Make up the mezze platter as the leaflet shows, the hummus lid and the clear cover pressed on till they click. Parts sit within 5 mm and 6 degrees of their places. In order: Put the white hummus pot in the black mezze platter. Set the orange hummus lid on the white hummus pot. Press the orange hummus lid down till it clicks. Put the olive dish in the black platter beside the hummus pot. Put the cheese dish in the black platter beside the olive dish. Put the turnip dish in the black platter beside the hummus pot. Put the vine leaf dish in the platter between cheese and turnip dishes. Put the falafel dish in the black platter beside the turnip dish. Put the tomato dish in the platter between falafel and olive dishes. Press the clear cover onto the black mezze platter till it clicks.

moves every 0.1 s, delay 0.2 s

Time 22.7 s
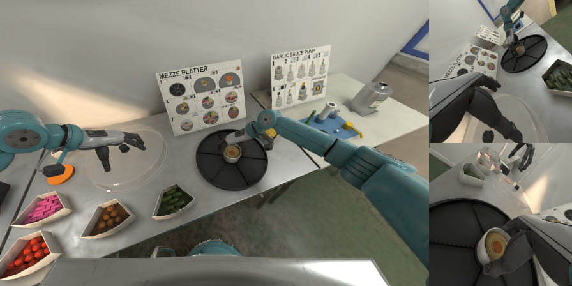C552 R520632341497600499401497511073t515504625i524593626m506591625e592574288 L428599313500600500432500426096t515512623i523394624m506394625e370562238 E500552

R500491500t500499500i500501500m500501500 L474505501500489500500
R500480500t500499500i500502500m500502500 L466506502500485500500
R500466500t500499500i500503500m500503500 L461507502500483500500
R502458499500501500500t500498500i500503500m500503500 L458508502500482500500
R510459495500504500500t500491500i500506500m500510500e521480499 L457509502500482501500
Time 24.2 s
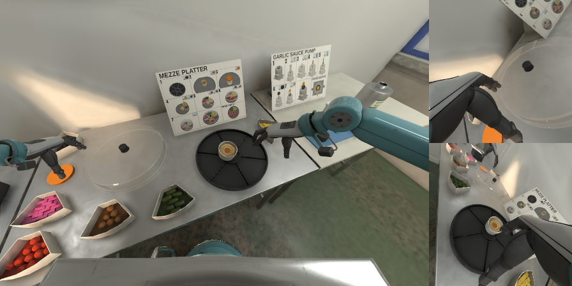C552 R555602322499600501416499555096t515488623i524604625m506607625e629553258 L370609315501600500511500401096t515512623i523394624m506394625e373569220 E500552

R531493484499512499500 L458508502500482501500
R522495488499509499500 L458508503500482501500
R515497492500506500500 L459509503500482501500
R508499496500503500500 L464514502500484501500
L471520502500487501500
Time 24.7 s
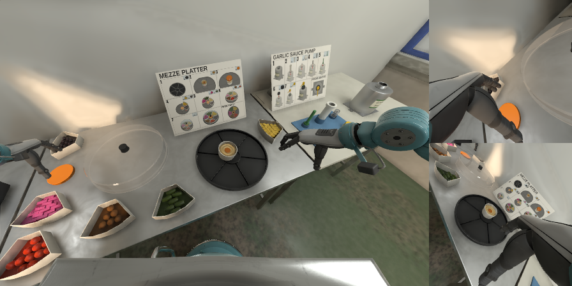C552 R571598313500600500431500572096t515488623i524604625m506607625e636542242 L347614317501600500543500410096t515512623i523394624m506394625e372569225 E500552

L482526501500492500500
L492529501
L498524500
L501517500
L501509500500500501500
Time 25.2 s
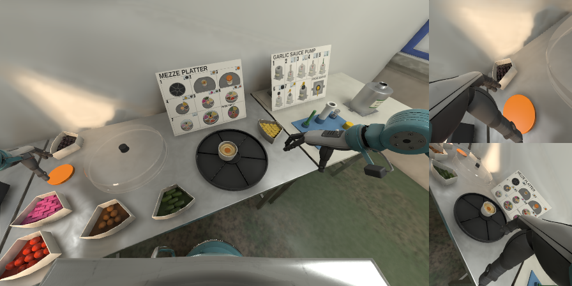C552 R573598313500600500432500573096t515488623i524604625m506607625e636542241 L337626317501600500557499418096t515512623i523394624m506394625e374573229 E500552

hold
hold
L500499500
hold
L500503500
L500509499e501500500
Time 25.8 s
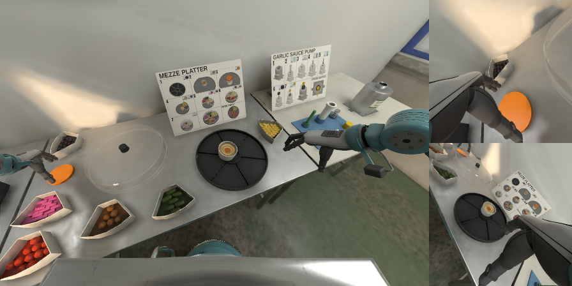C552 R573598313500600500432500573096t515488623i524604625m506607625e636542241 L337629317500600500557500418096t515512623i523394624m506394625e375574229 E500552

L500514499
L500516499
R500500500 L501516500
L500512500
L500508500
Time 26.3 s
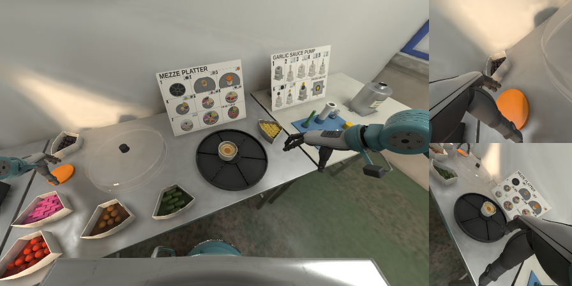C552 R573599313500600500432500573096t515488623i524604625m506607625e636542241 L337635317500600500557500418096t515512623i523394624m506394625e376577230 E500552

hold
hold
hold
Lt500496501i501508501m500505500
hold
Lt500496501i500507501m500505500
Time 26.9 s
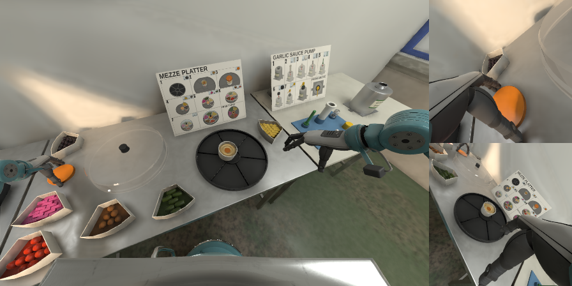C552 R573598313500600500432500573096t515488623i524604625m506607625e636542241 L337638317500600500557500418096t515512623i523395624m506394625e377578231 E500552

Lt500493500i500505500m500505500
Li500505500m500505500
Lt500499500i500499500m500505500
Li500499500m500506500
hold
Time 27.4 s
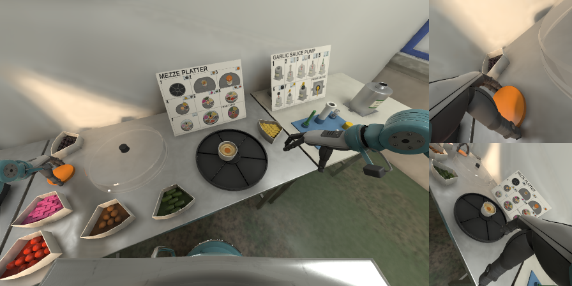C552 R573598313500600500432500573096t515488623i524604625m506607625e636542241 L337638317500600500557500418089t515506624i524403625m506401625e377578230 E500552

Lt500494501i500502500m500501500
Lt500488502i500504501m500502501
Lt500483502i499507501m500505500
Lt500484502i499508502m500507501
L500497500m500508500
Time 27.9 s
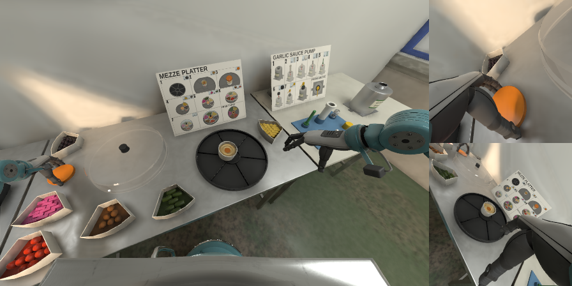C552 R573598313500600500432500573096t515488623i524604625m506607625e636542241 L337638317500600500557500418088t515505624i524402625m506403625e377578230 E500552

L500491500
L500483500
L500476500
L500474500
L500475501
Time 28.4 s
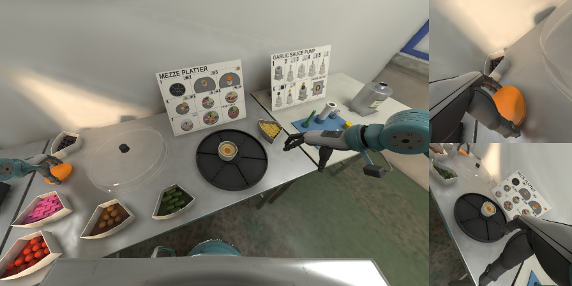C552 R573598313500600500432500573096t515488623i524604625m506607625e636542241 L337633317500600500557500418087t515504624i524403626m506403625e375575229 E500552

L500480500
L500485500
L500491500
hold
hold
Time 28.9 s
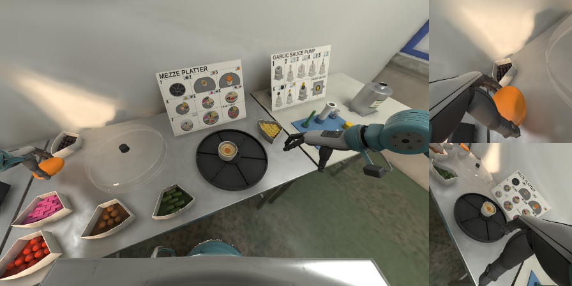C552 R573598313500600500432500573096t515488623i524604625m506607625e636542241 L337622317500600500557500418087t515504624i524403626m506403625e373571228 E500552

hold
L500491500
L501481500
L509472501500502500500
L519470502500504500500
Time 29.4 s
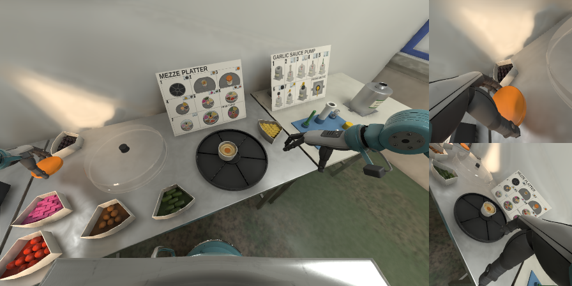C552 R573598313500600500432500573096t515488623i524604625m506607625e636542241 L337619317500600500557500418087t515504624i524403626m506403625e372569228 E500552

L533479504500507500500
L543492506500509499500
L548499506500510499500
L549500506500511499500e500501499
L549500506500511499500
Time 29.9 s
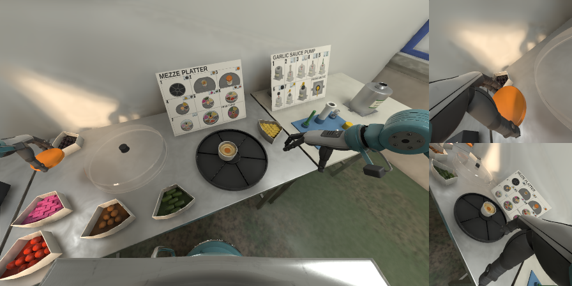C552 R573598313500600500432500573096t515488623i524604625m506607625e636542241 L352609319500600500548500412087t515504624i524403626m506403625e372569226 E500552

L549500506500511499500
L549500507500510499500
L549500507500510499500
L549500506500511500500
L549500506500511500500
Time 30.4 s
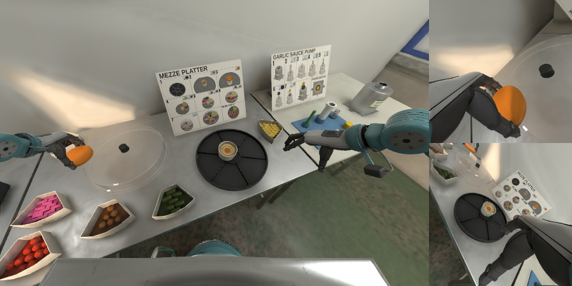C552 R573598313500600500432500573096t515488623i524604625m506607625e636542241 L379609323501600500530500404087t515504624i524403626m506403625e372568229 E500552

L549500507500510499500
L549500507500510499500
L549500506500511499500
L549500506500511499500
L549500506500510499500
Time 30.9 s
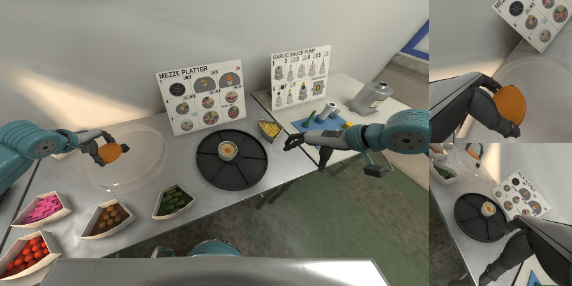C552 R573598313500600500432500573096t515488623i524604625m506607625e636542241 L405609326501600500511500401087t515504624i524403626m506403625e375573239 E500552

L549500506500510499500
L549500506500511499500
L549500507500511499500
L548500507500510499500
L549500506500510499500
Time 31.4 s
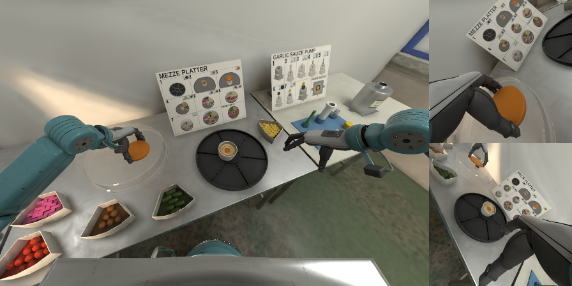C552 R573598313500600500432500573096t515488623i524604625m506607625e636542241 L431609329502600499491499400086t515504624i524403626m506403625e386583252 E500552

L549500506501511499500
L549500506500511500500
L549499506500510500500
L549500506500510499500
L549500506500511499500
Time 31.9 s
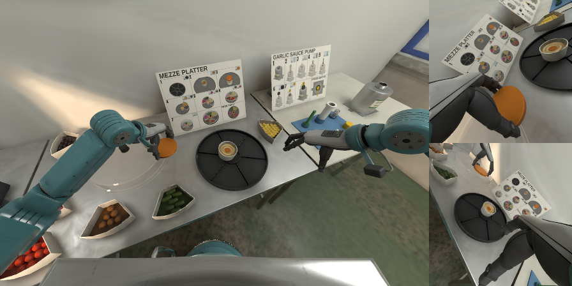C552 R573598313500600500432500573096t515488623i524604625m506607625e636542241 L457609333502600499472499404086t515504624i524403626m506403625e401589267 E500552

L548500506500511499500
L548499507500510500500
L549499507501510500500
L549500506501510499500
L549500506500510499500
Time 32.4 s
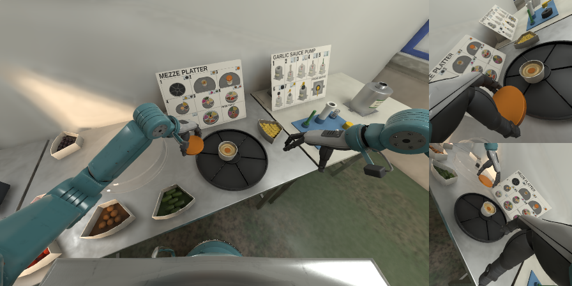C552 R573598313500600500432500573096t515488623i524604625m506607625e636542241 L483609336502600498454499411086t515504624i524403626m506403625e419590278 E500552

L549500506500511499500
L549501506500511499500
L546505506500510499500
L542510505500509500500
L528520503500506500500
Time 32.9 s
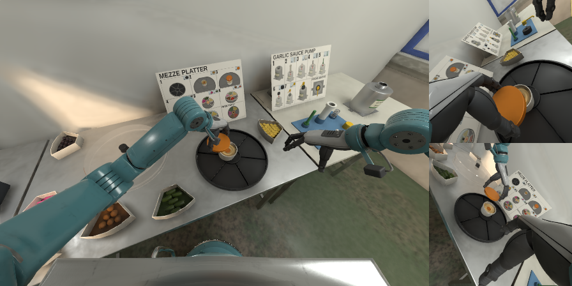C552 R573598313500600500432500573096t515488623i524604625m506607625e636542241 L509610340502600497438499422086t515504624i524403626m506403625e438587286 E500552

L513527502
L503526500
L500517500501500499500
L499509500
hold
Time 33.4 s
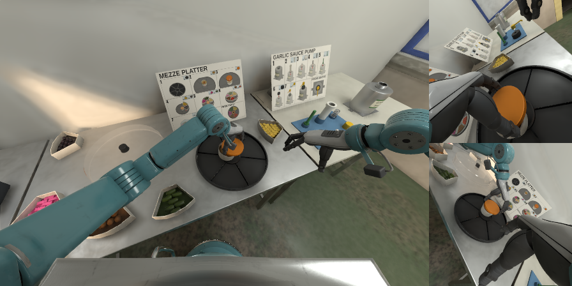C552 R573598313500600500432500573096t515488623i524604625m506607625e636542241 L520620341502600497432499426086t515504624i524403626m506403625e444588285 E500552

hold
hold
L500503500499500499500
L500506500498500498500
L499509500
L500509500
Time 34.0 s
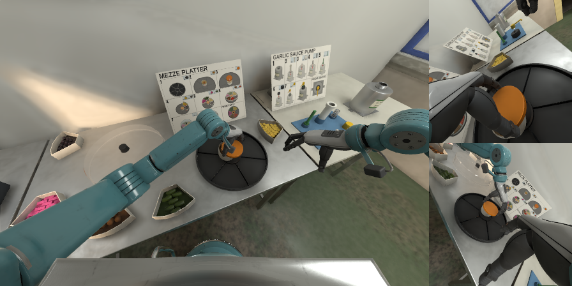C552 R573598313500600500432500573096t515488623i524604625m506607625e636542241 L519623341504600497432500426086t515504624i524403626m506403625e443589284 E500552

L500509500
L499510500
L499509500
hold
hold
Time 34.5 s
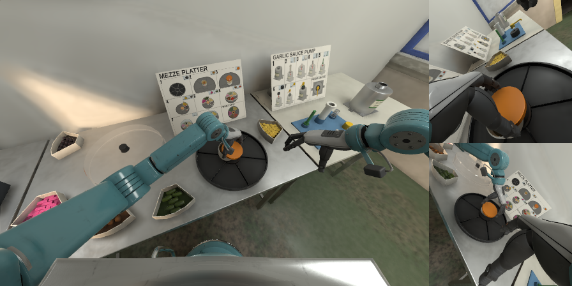C552 R573598313500600500432500573096t515488623i524604625m506607625e636542241 L519626341504600496432500426087t515505624i524403626m506404625e443590283 E500552

hold
L499501500
L499497500
L499495500
L500493500
